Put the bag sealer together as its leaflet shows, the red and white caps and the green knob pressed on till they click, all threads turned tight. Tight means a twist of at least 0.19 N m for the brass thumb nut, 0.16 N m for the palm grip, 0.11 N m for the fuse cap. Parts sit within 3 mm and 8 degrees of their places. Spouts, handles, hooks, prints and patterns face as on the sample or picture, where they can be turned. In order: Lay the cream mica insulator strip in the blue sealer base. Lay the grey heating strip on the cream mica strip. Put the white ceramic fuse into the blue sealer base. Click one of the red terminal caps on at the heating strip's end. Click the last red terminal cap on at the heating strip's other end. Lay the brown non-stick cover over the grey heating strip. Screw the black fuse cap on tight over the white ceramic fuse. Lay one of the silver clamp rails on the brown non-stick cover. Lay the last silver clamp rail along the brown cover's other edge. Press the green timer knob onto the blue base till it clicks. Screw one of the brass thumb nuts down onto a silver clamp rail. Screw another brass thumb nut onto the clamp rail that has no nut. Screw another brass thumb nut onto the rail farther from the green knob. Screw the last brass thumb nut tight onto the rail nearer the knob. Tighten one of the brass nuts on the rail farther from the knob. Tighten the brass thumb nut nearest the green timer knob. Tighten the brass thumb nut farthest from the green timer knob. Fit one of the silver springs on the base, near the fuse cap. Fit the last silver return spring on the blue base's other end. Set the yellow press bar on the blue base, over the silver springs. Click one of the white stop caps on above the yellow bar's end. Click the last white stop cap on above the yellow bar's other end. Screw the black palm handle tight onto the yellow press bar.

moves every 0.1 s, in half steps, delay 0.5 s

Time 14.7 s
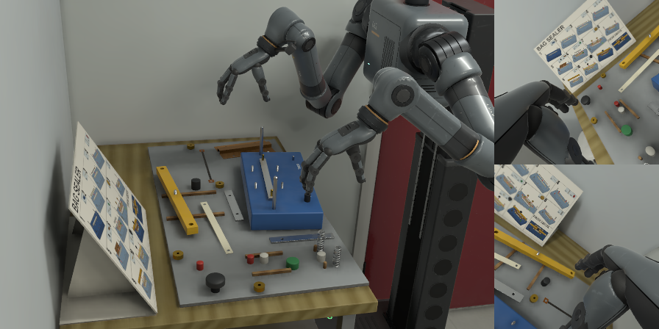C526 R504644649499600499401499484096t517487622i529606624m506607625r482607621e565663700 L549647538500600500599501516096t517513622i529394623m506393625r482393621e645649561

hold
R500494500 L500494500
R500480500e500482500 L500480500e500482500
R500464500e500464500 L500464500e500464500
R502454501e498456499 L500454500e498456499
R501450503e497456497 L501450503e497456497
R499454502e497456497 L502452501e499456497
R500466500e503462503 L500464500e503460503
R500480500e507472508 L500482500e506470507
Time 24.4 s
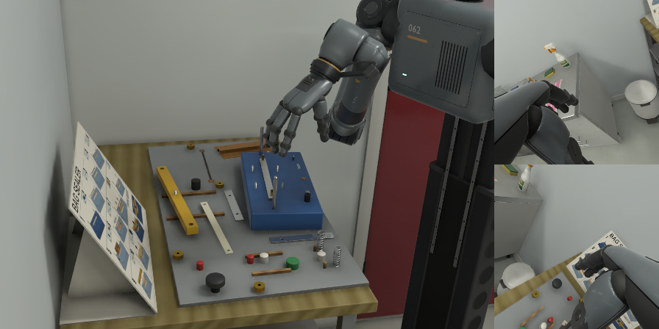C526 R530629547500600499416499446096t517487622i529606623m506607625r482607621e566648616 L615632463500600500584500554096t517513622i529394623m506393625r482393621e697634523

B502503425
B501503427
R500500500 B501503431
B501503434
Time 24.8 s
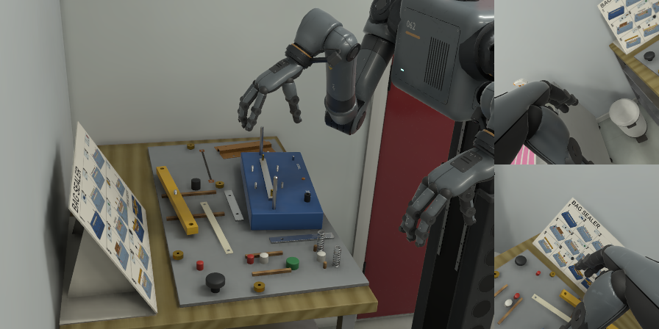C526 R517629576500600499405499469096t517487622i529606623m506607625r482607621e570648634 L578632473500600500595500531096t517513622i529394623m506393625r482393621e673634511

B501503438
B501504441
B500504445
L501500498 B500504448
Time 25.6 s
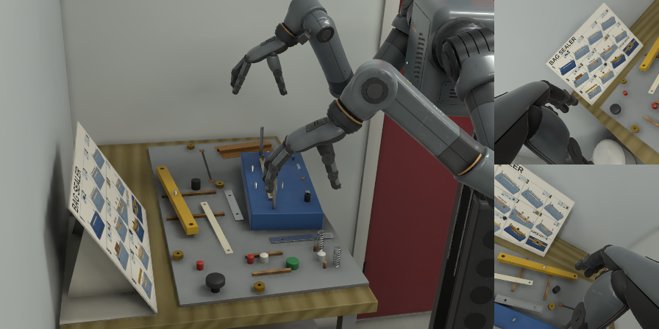C526 R513629627499600500401499510096t517487622i529606623m506607625r482607621e584648659 L527632509500600500599500490096t517513622i529394623m506393625r482393621e628633505

L501500498 B500504470
B499504474
B499504479
B499504485
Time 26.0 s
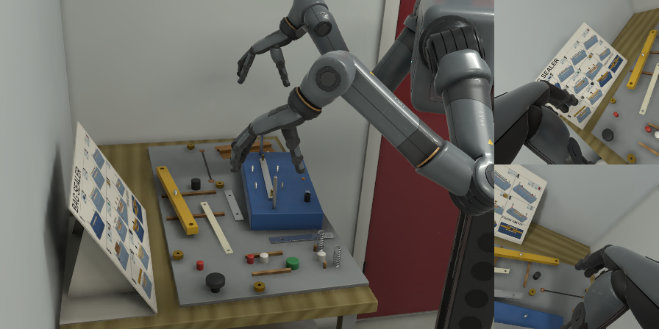C526 R516629646499600500403499526096t517487622i529606623m506607625r482607621e593648668 L512632527499600500597500474096t517513622i529394623m506393625r482393621e609633508

R501498498 L503500499 B499504490
R499500497 B499504494
hold
hold
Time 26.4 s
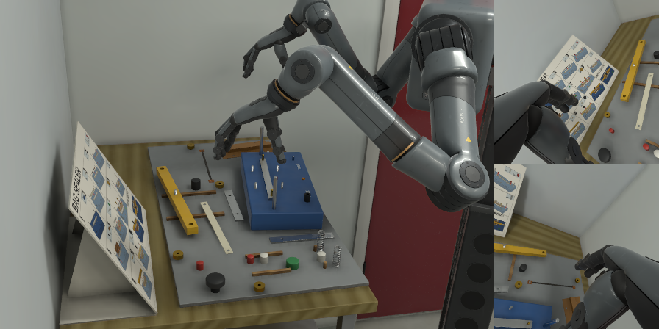C526 R519629655499600500406499533096t517487622i529606623m506607625r482607621e597648671 L506632536499600500594500467096t517513622i529394623m506393625r482393621e602633510

hold
hold
B500500500
Lm500512501r501507501
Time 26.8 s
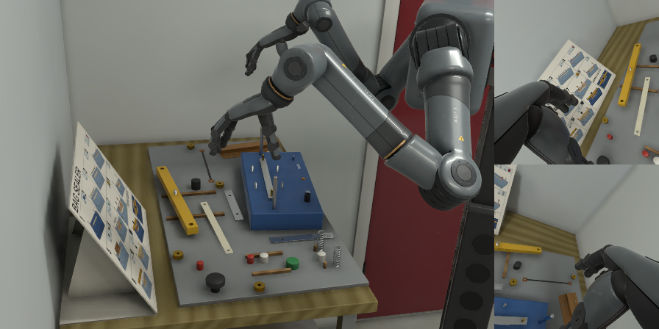C526 R520629658499600500406499535096t517487622i529606623m506607625r482607621e599648672 L504632540499600500593501464096t517513622i529394623m506393625r482393621e599634512

Lm500543489r503532498
Li500501500m500559465r505561475
Lm500546455r504557450
Lm500522465r502534453
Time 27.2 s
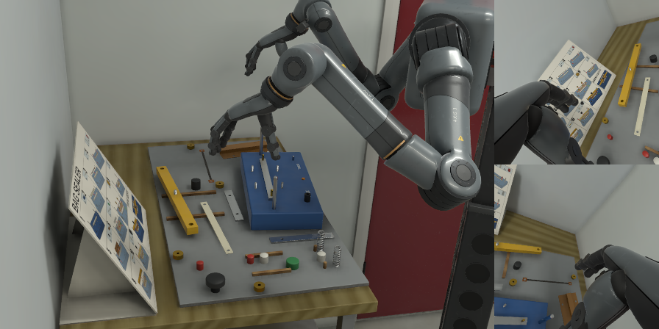C526 R520629658499600500406499535096t517487622i529606623m506607625r482607621e598648672 L504632540499600500594501465096t517513622i529394623m506393625r482393621e598634512

hold
R498500499 L500500500m500502493r500501492
Lm500500495r500500495
R500500500 L498504504500506500500t500495501i499510501r500499495
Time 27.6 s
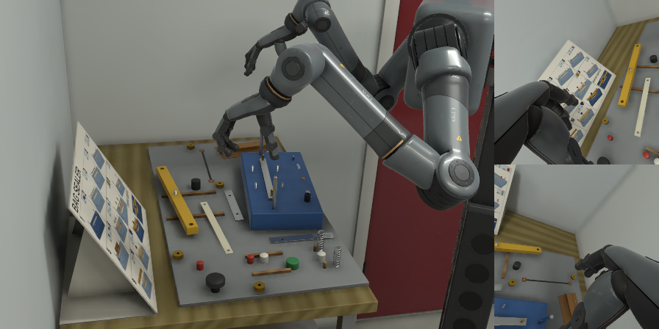C526 R520629659499600500407499535096t517487622i529606623m506607625r482607621e599648672 L503632540499600500593500464076t517513622i529395624m506445604r486441610e598634512

L497510512500516500500t500490502i499515501
L493520521500530500500t500490501i499515497
L488534532500548500500t500488499i499513490
L484546541499562502500t500489494i499513485
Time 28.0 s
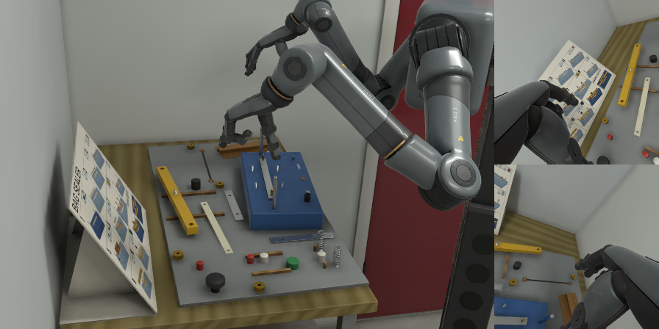C526 R520629658499600500406499535096t517487622i529606623m506607625r482607621e599648672 L504632540499600500593501464071t517513622i529395624m506456578r487461571e598634512

L484550545499568502500t500487488i499511488
L484552545500570500500t500487486i499511494
L484552545500570500500t500489489i499510498
L484556545499570502500t500489494i499505499
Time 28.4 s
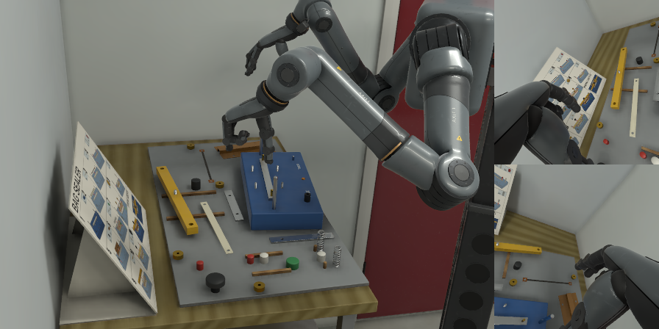C526 R520629658499600500406499535096t517487622i529606623m506607625r482607621e599648672 L503635543499600500586500449053t517503624i527412623m506456575r487460566e597634512

L484558545501570503500t500490498i500505500
L485560544501570503500t500495499
L485562544501570503500
L485564542501568503500t500499500
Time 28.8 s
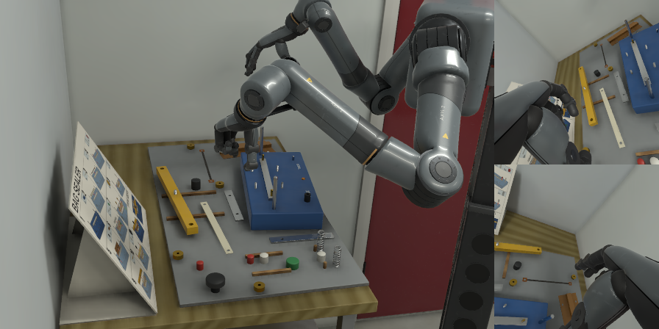C526 R520629658499600500406499535096t517487622i529606623m506607625r482607621e599648672 L499647553499600500549500413029t517486611i526427609m506456575r487460566e590632512

L485568542502570501500
L485572542500570500500
L484578539501570503500t500499500i500503499m500500499
L487586538501568503500t500498500i500500499m500501500
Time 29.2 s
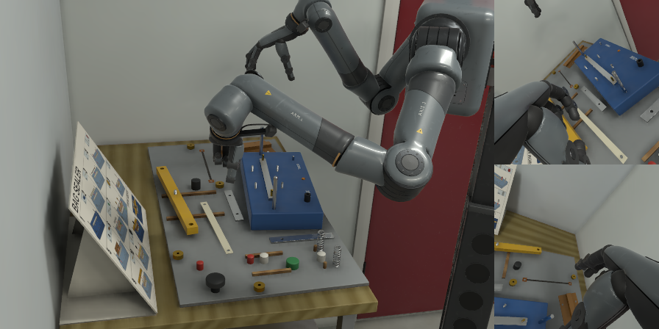C526 R520629658499600500406499535096t517487622i529606623m506607625r482607621e599648672 L496660563498600500497500400016t517476607i526433609m506456575r487460566e577631515

L490592533501564503500e441494561
L492588523501554503500t500499500i500499500e451492555
L495572511501538503500
L498548504499522502500
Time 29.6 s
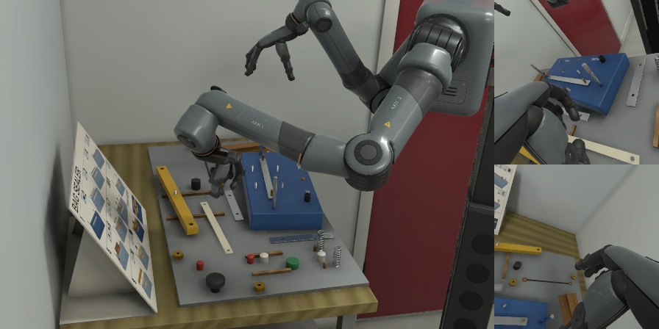C526 R520629658499600500406499535096t517487622i529606623m506607625r482607621e599648672 L492676572498600502446501416015t517476608i526433609m506456575r487460566e562631524

L500522500m500499500
hold
hold
hold
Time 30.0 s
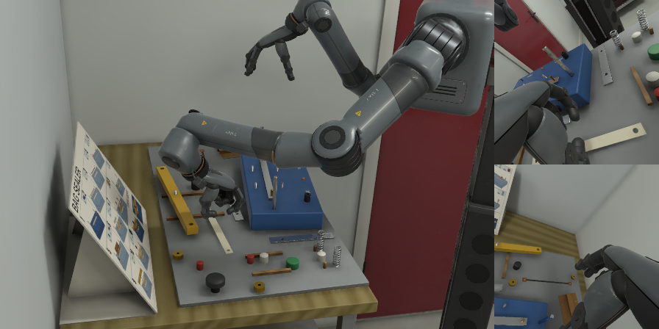C526 R520629658499600500406499535096t517487622i529606623m506607625r482607621e599648672 L490695579499600504415501447012t517474608i526434608m506457575r487460566e549630538

L500504504502500501500
L499512508504500502500
L499518506
L499520502
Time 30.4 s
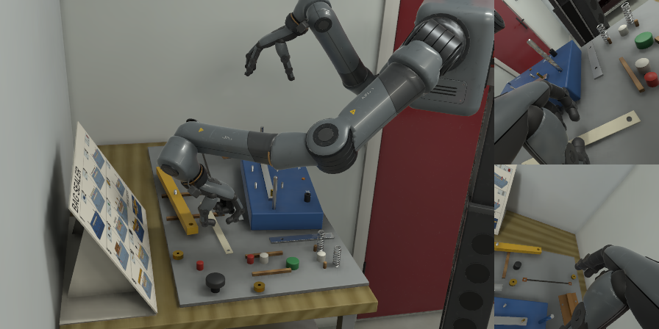C526 R520629658499600500406499535096t517487622i529606623m506607625r482607621e599648672 L490700579498600504412500453013t517474608i526434608m506456575r487460566e547630542

L500524500
L500526500
L500520500
L500512500499500502500
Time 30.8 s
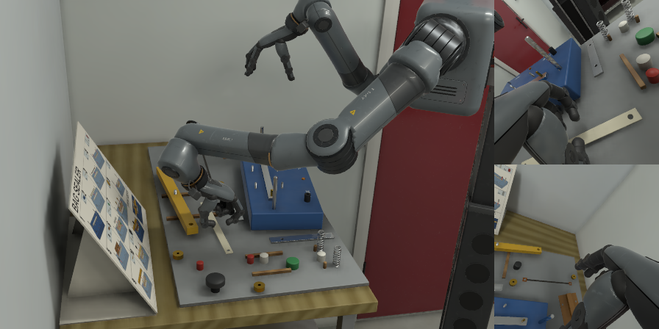C526 R520629658499600500406499535096t517487622i529606623m506607625r482607621e599648672 L490702580498600505412500453013t517474608i526434608m506456575r487460566e547631543

hold
hold
hold
Lt500495500i500504500
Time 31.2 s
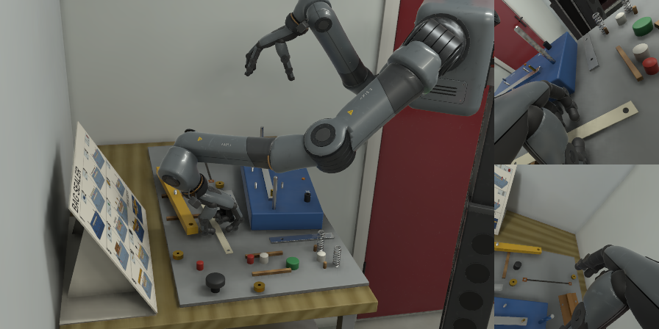C526 R520629658499600500406499535096t517487622i529606623m506607625r482607621e599648672 L490707580498600505412501453013t517474608i526434608m506456575r487460566e547632545

hold
Li500504500
Li500504500
Lt500499500i500504500
Lt500499500i500504500
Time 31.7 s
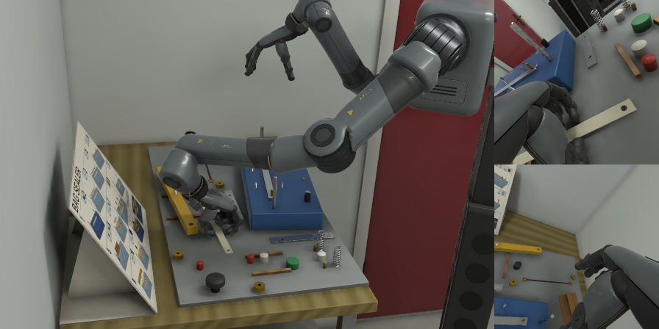C526 R520629658499600500406499535096t517487622i529606623m506607625r482607621e599648672 L490708580497600505412500453013t517474608i526434608m506456575r487460566e547632546

Lt500501500i500500501
Lt500500499i500501499
Lt500498498i500503498m500500497r500500498
Lt500496499i499505498r500500497
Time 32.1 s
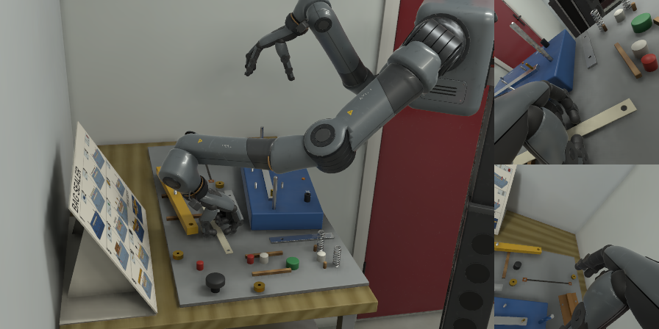C526 R520629658499600500406499535096t517487622i529606623m506607625r482607621e599648672 L490708580497600505412500453005t518469608i525439609m506456575r487460566e547632546

Lm500500497
Lt501495498i500505498m500500497r500500497
Lt501494498i500506497m500500497r500500497
Lt501493497i500507497m500500497
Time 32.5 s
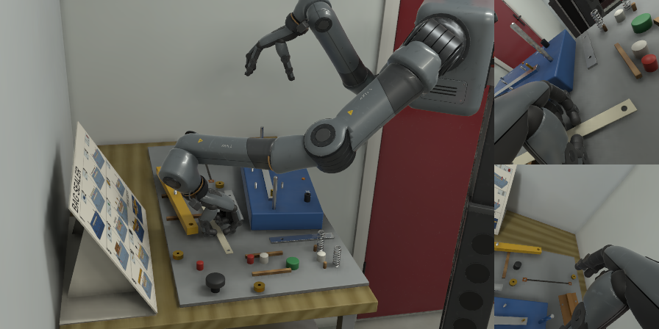C526 R520629658499600500406499535096t517487622i529606623m506607625r482607621e599648672 L490708580497600505412500453005t517469607i525441609m506456575r487460566e547632546

Lm500500497r500500497
hold
Lm500500497r500499497
hold
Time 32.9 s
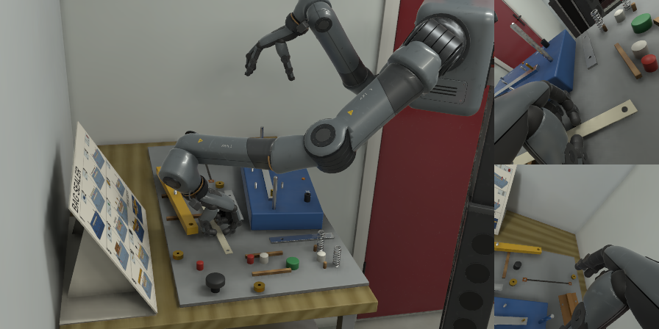C526 R520629658499600500406499535096t517487622i529606623m506607625r482607621e599648672 L490708580497600505412500453004t517469608i525441609m506456571r487460563e547632546

L500494500m500500497r500499498
L500480500
L503456503500502500500
L508434510m500499499r500499499
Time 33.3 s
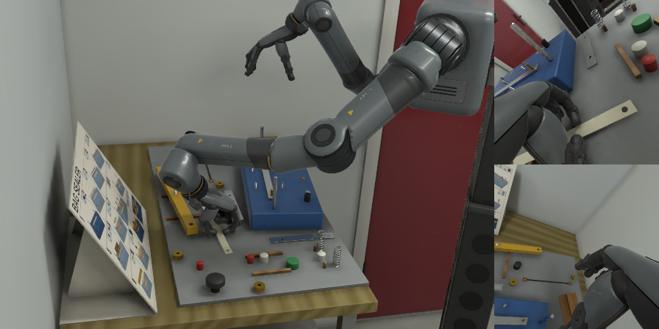C526 R520629658499600500406499535096t517487622i529606623m506607625r482607621e599648672 L490708580497600505412500453004t517469608i525441609m506456567r487460559e547632546

L515420520500504500500e503482464
L524418530500508500500e498470462
L531422543499508497500e493464466
L540430553499508497500e491468476
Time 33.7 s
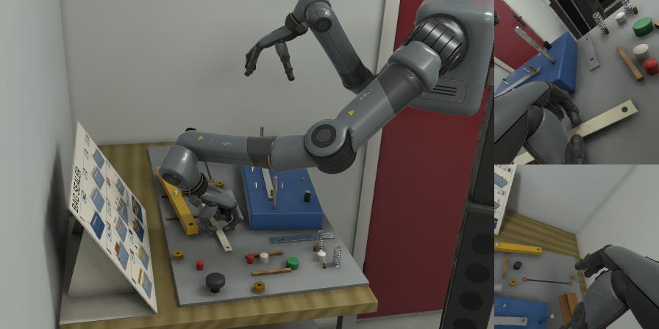C526 R520629658499600500406499535096t517487622i529606623m506607625r482607621e599648672 L490705580497600505412500453004t517469608i525441609m506456564r487459557e547632545

L543436561501510498500e488468483
L547444565501510498500e487478494
L550456569499510497500e490494508
L553466572500512500500
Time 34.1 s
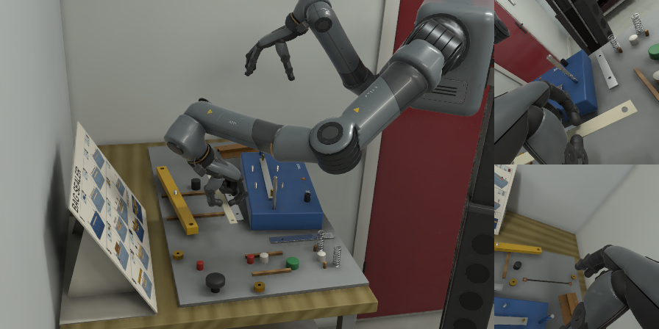C526 R520629658499600500406499535096t517487622i529606623m506607625r482607621e599648672 L494688585497600505410499457005t517469608i525441609m506455564r486458556e548628537

L554482575500512500500
L555502578501510498500
L549528571501510498500
L541556556500508500500
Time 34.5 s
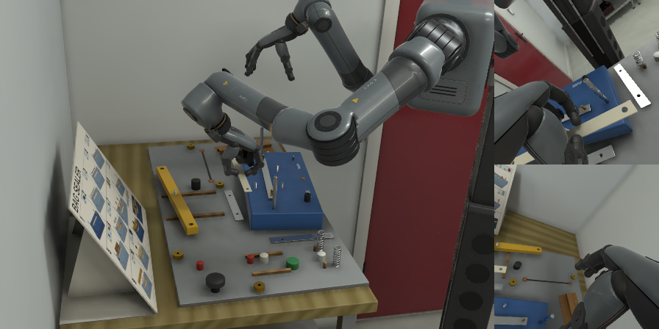C526 R520629658499600500406499535096t517487622i529606623m506607625r482607621e599648672 L504674599498600504407499463005t517469608i525441609m506455564r486458556e546621533

L527566537500506500500
L512558517
L505538504500502500500
L502516501
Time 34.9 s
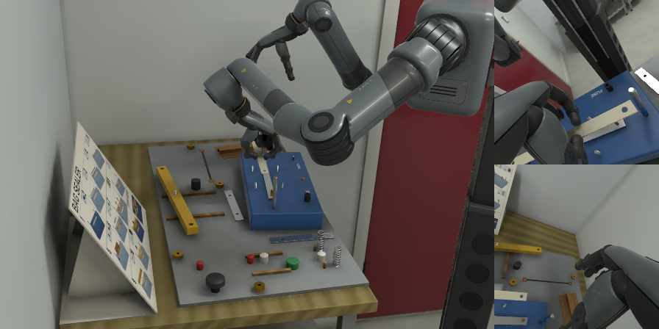C526 R520629658499600500406499535096t517487622i529606623m506607625r482607621e599648672 L516672615498600504404500472005t517469608i525441609m506455564r486458556e544624539

hold
hold
hold
hold
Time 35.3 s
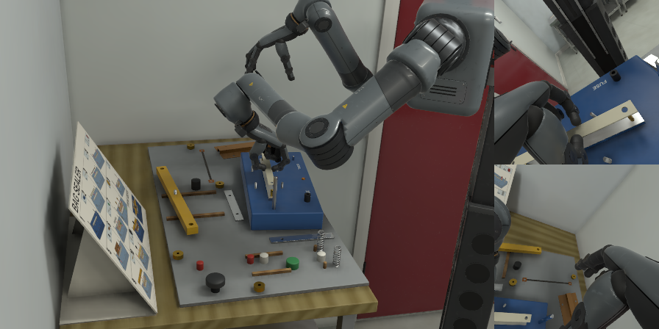C526 R520629658499600500406499535096t517487622i529606623m506607625r482607621e599648672 L521686622499600503403500476005t517469608i525441609m506455564r486458556e545630546

L500508500499500497500
L500514500498498495500
L499512502498498495500
L499508502
L500506500
L501508498
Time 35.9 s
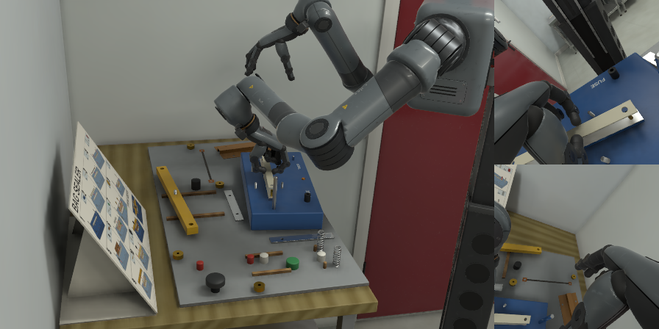C526 R520629658499600500406499535096t517487622i529606623m506607625r482607621e599648672 L521686622499600503403499476005t517469608i525441609m506455564r486458556e545630546

L501514498
L500518500
L499516502
L499510502
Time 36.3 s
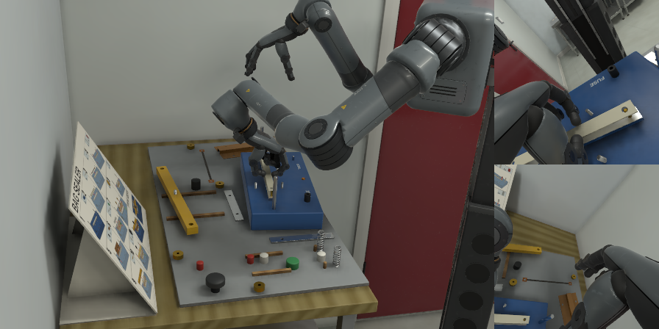C526 R520629658499600500406499535096t517487622i529606623m506607625r482607621e599648672 L521689622502600502403502475005t517469608i525441609m506455564r486458556e545631548

L500504500
hold
hold
hold
